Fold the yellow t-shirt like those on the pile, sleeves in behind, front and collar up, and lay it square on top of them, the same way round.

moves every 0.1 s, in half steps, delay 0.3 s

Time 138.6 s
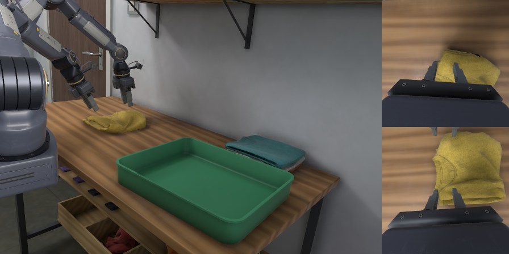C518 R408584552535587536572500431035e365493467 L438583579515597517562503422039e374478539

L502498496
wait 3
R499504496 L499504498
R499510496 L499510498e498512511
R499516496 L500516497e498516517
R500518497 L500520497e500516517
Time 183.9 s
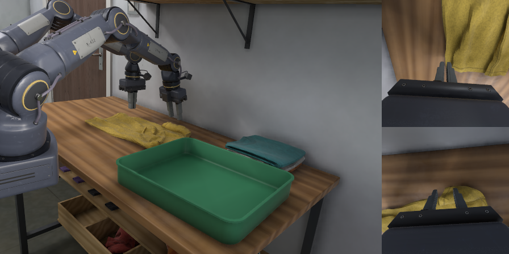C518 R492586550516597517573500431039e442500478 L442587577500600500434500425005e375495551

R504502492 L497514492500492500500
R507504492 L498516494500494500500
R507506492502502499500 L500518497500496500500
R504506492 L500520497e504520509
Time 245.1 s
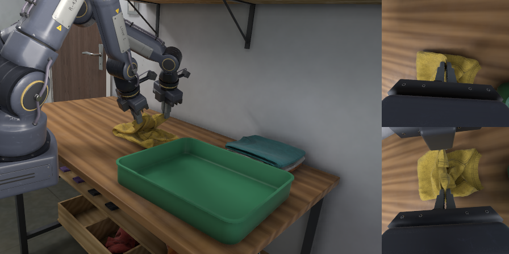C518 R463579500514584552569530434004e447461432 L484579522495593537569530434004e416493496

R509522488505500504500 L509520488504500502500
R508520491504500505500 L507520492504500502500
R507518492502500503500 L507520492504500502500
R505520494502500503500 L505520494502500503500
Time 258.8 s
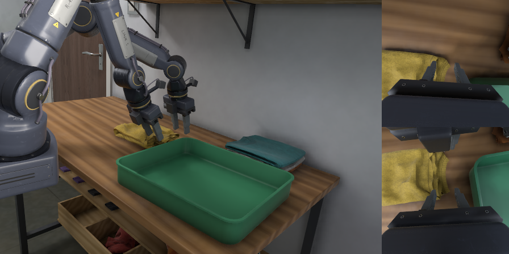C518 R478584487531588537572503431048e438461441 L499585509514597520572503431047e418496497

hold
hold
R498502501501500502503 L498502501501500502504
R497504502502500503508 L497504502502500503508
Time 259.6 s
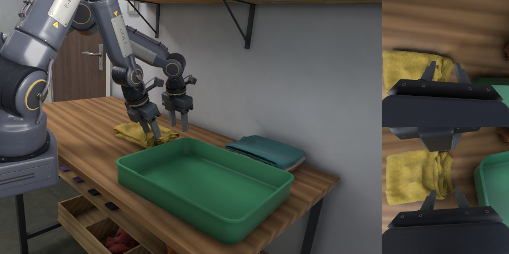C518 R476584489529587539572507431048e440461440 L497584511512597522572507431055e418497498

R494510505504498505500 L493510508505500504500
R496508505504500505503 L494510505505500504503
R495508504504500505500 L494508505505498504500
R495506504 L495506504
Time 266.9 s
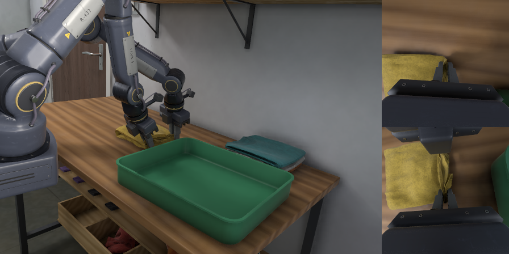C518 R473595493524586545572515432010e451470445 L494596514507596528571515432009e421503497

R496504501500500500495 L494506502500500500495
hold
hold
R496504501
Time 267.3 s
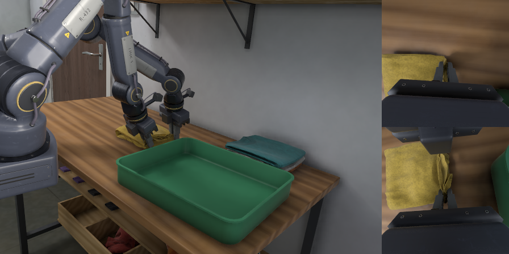C518 R473595493525586545572515432008e450470446 L494596514507596528571514431009e420502497

hold
hold
L496508501
hold
hold
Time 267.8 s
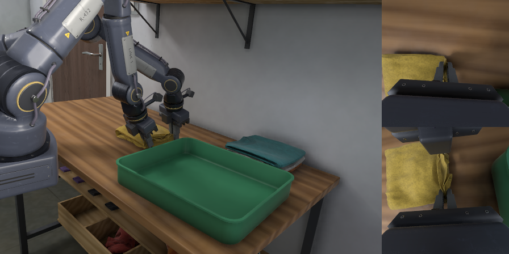C518 R473595493525586545572515432008e450470446 L494596515507596528571515431009e420502497

hold
Re497504510
Re487502520
Re478502527
Re472504529
Re469504531
Re467506533
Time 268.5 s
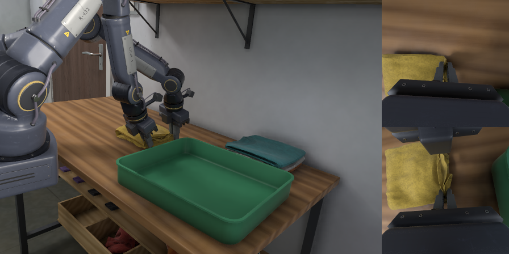C518 R473595493524586545572515432008e448469448 L494596515507596528571515431009e420502497

R497506500e465508534
Re462510536
R497502500497500500500e464506529 L494504502
R496496501e475500514 L495498504499498498500
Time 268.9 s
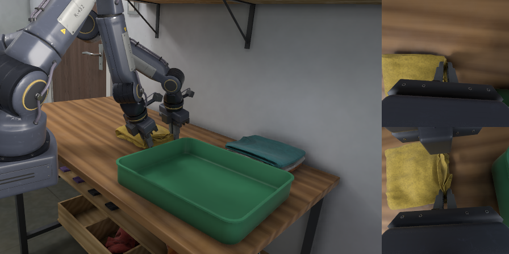C518 R473595493524586545572515432008e440470454 L494596515507596528571514431009e420502497

R496488501496500498500e484492499 L494490502498498497500
R496482501495500496500 L492484503498500497500
R494478502 L492478503498500497500
R494474502498500497500 L494474502496500495500
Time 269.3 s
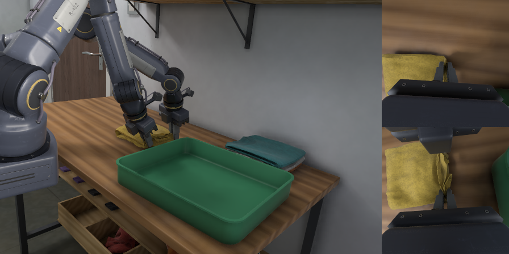C518 R473594493525586544572514432007e435469457 L493595515508596527572513432008e420501498

R494470502496500495500 L494470502496500495500
R492468503494498495500 L492468503496500495500
R491466504492498493500 L494464505495500494500
R492464506493500490500 L494462505493498490500
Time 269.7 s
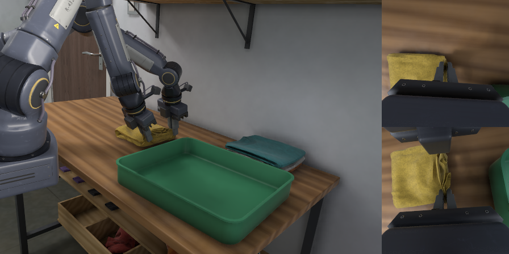C518 R472589494527587541572510431007e431465453 L492590516510597524572510431008e417496500

R492460506490500487500 L492458506492498486500
R489456506489500486500 L489456506488500484500
R489454506486500485500 L488454507488500484500
R489452506485500484500 L489452508487500482500
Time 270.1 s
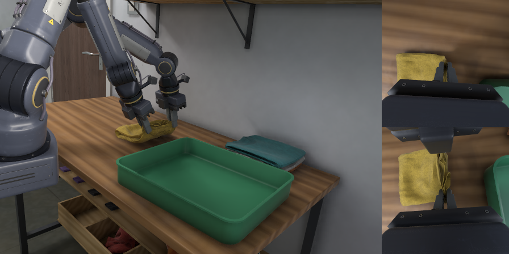C518 R470581495533587537573501432007e424461449 L491582517516597519573501431008e412488503

R489452506487500482500 L489452506487500482500
R491452504487500482500 L491452504488500481500
R494452502486500481500 L494452502486498481500
R496452501484500479500 L494452499484498479500
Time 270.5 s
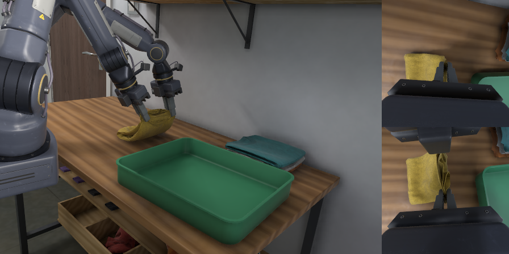C518 R468571496543586529572486432007e412458445 L489572518528596510572486432008e403480510

R494454499482500479500e464498492 L494454499486498478500
R496454498482500479500e468500491 L496454498486498478500
R496454498483498478500e468502494 L498454497485496476500
R496456498483498478500 L498456497485496476500
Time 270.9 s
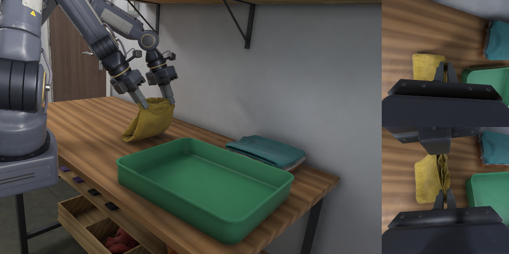C518 R467561496556581519569468435007e403456442 L488562519541591499569468435008e393474516

R498456497483500478500 L499458496486496478500
R499458496483500480500 L499460496486498478500
R499460496483498480500 L501462494486496478500
R501462494484498482500 L502464493487496480500
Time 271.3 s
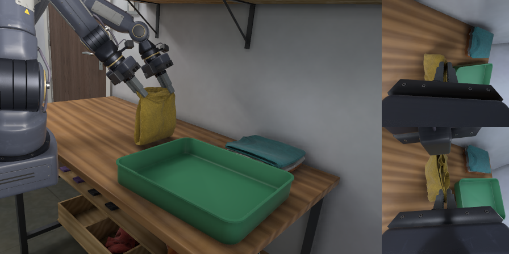C518 R467552496568572511563450441007e396457441 L487552518555583489563450441008e383471523

R501462494487498482500 L504464492488496481500
R502466493485500484500 L506468491488496481500
R504468492485500484500 L506470491488496481500
R504470492486500485500 L506472491490496483500
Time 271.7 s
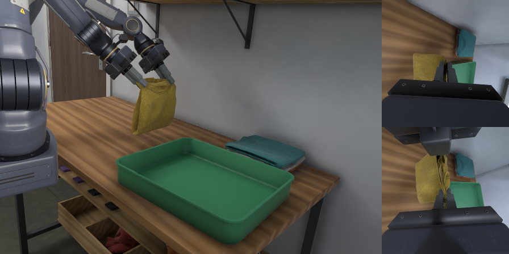C518 R467544495577564504556436448007e391457440 L488544517566573481556436448008e377471529

R506472491488498487500 L506474488491496484500
R506474491489498488500 L509478488492496486500
R506478491489500488500 L509480488492496486500
R504480492492500489500 L509480488493496488500
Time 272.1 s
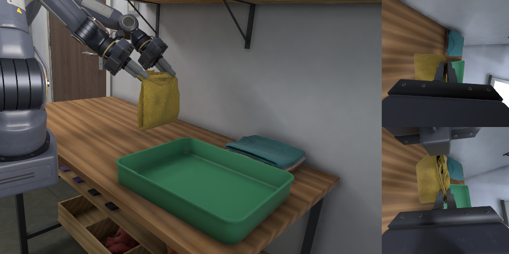C518 R468538493584555500549425455007e387458440 L488538516573563475549425455008e372472534

R504482492493500490500 L507484490494496489500
R504484492492500493500 L506486491496496491500
R504490495494500495500 L504490492497496492500
hold
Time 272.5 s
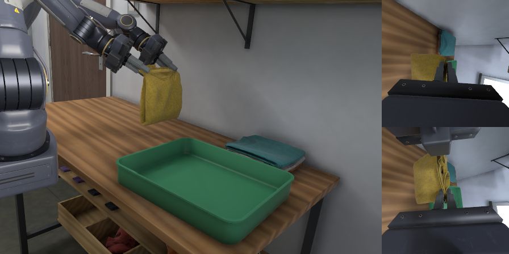C518 R470533492588548497543419460007e385459439 L490533514578555472543419460008e371474537

hold
hold
hold
hold
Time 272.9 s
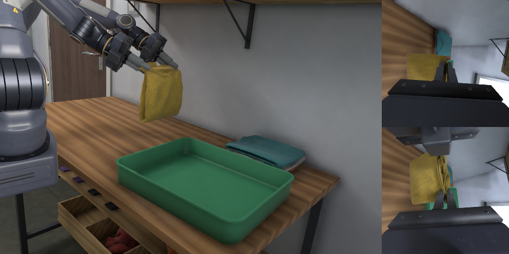C518 R470532491589545497541417462007e384459439 L490532514580553471541417462008e370475538

hold
hold
hold
hold
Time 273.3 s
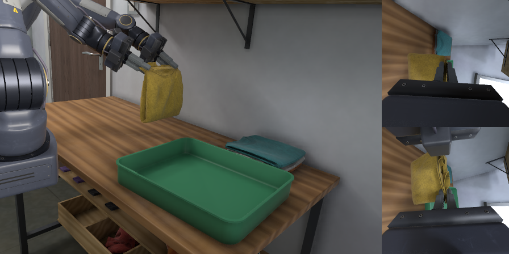C518 R470532491589545497541417462007e384459439 L490532514580553471541417462008e370475538

hold
hold
hold
hold
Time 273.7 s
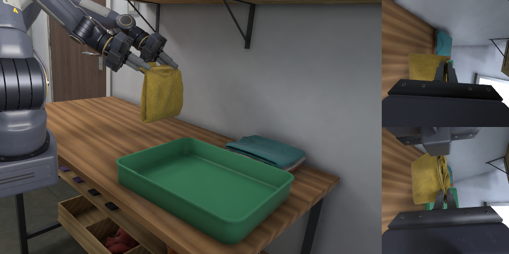C518 R470532491589545497541417462007e384459439 L490532514580553471541417462008e370475538

hold
hold
hold
hold
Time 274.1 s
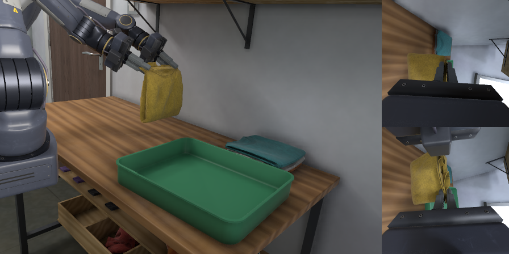C518 R470532491589545497541417462007e384459439 L490532514580553471541417462008e370475538

hold
hold
R503500498501500502500 L505502494
R506500495503498500500 L510502490502496496500
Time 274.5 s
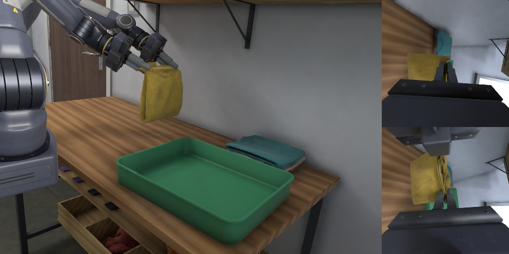C518 R470532491589545497541417462007e384459439 L490532514580553471541417462008e370475538

R510500493506496501500 L513502488
R511500492506496501500 L514502489502496496500
R513500490507496502500 L516502488502494496500
R514500489508494501500 L516502485501496494500
R514498489508494501500 L516502485501496494500
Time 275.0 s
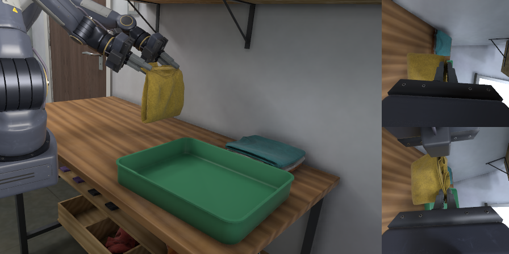C518 R472532490589545500542418461007e384458438 L492532512580552471541417462008e372475537

R514500489508494501500 L518500487
R514498489508494501500 L516500488501496494500
R512500489507496502500 L514500489
R508500491506496501500 L512500489
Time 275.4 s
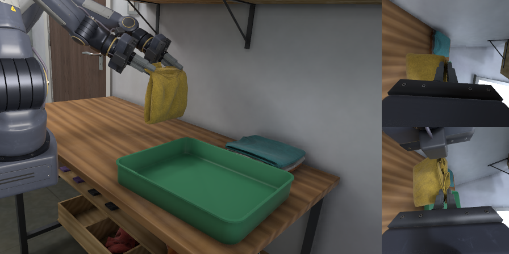C518 R475532488589545507544420458007e385457435 L496532510582551473540416463008e375475535

R507500492504496502500 L510500493
R504498495503498500500 L504498495500498497500
L500498497
hold
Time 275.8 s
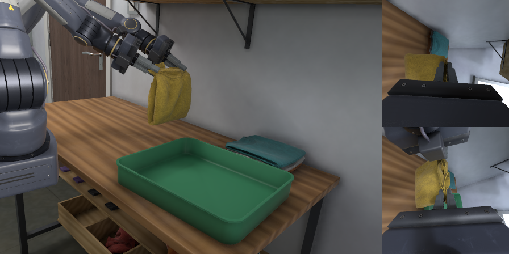C518 R478532487588545513546423456007e385457434 L499533508583550474539415463008e378475534

hold
hold
hold
L500498497
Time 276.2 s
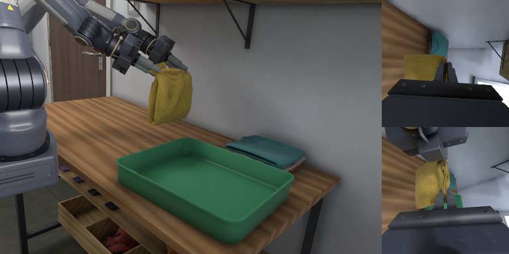C518 R478532486588545513546423456007e385457434 L499533508583549474538415464008e378475534

hold
L500498497
hold
R498498497
hold
hold
R499498498
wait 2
B500499500
B500493500
B501483500
B502471500
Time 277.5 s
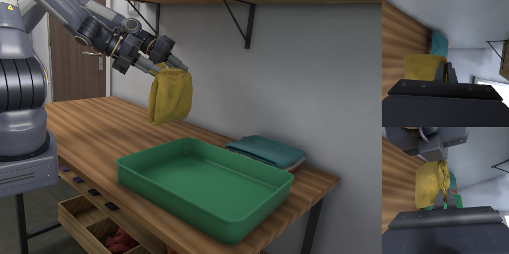C518 R478532486588546513546423456007e385457433 L499533507583549474539415464008e378475534

B503461501
B504451501
B505443501
B505438501
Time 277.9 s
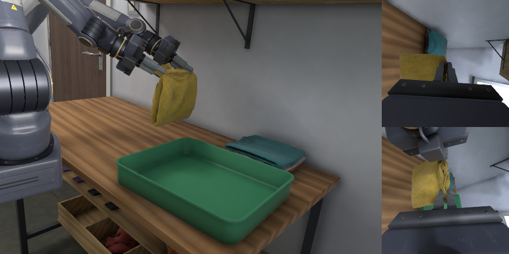C518 R486532479588545513546423456007e393457426 L507533500583549474539415464008e386475526

B505436501
B505434501
L499498498 B505434501
B505437501
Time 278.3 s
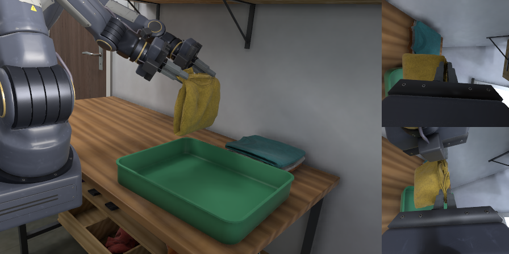C518 R505532461588546514547423456007e411457408 L526533482583549474539415464008e405475508

B504442500
B504449500
B503459501
B503468501
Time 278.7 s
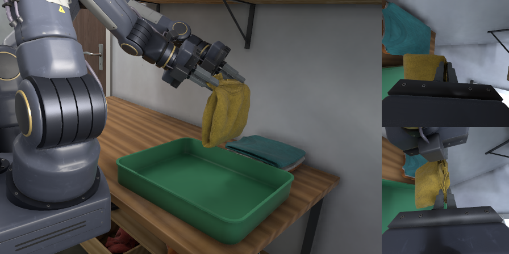C518 R525532442588546514547423456007e431457389 L545533463583549475539415464008e424476489

B502479500
hold
hold
hold
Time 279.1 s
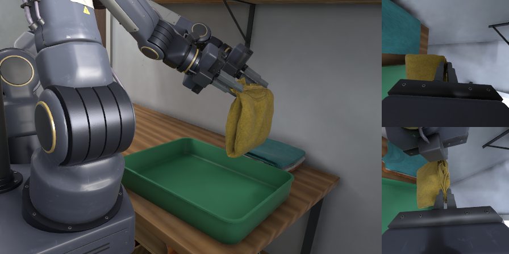C518 R535532432588546514547424456007e441457379 L556533453583549475539415464008e434476479

hold
hold
hold
hold
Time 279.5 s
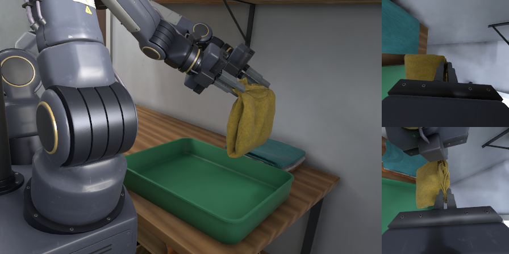C518 R535532432588545514547423456007e442457379 L555533454583549475539415464008e434476479

hold
L499498498500500500500
hold
hold
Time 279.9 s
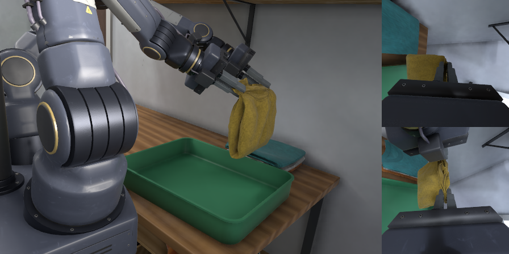C518 R535532432588546514547423456007e442457379 L556533454583549475539415464008e434476479

hold
hold
hold
hold
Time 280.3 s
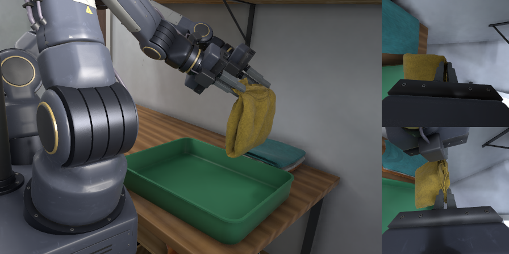C518 R535532432588546514547423456007e442457379 L556533453583549474539415464008e434476479

hold
hold
hold
hold
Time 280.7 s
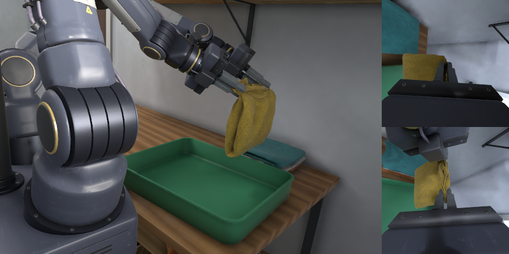C518 R535532432588546514547423456007e442457379 L556533454583549475539415464008e434476479

hold
hold
hold
hold
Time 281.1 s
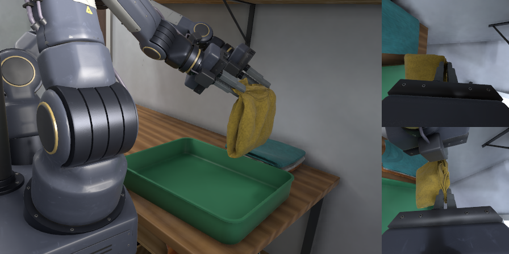C518 R535532432588546514547423456007e442457379 L556533454583549475539415464008e434476479

hold
hold
hold
hold
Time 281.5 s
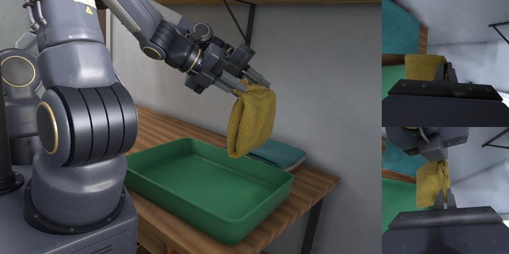C518 R535532432588546514547423456007e442457379 L556533454583549475539415464008e434476479

R506498501 L506498501
R515498504 L515498504
R522500506499498498500 L523500508500498497500
R526500508 L526500511
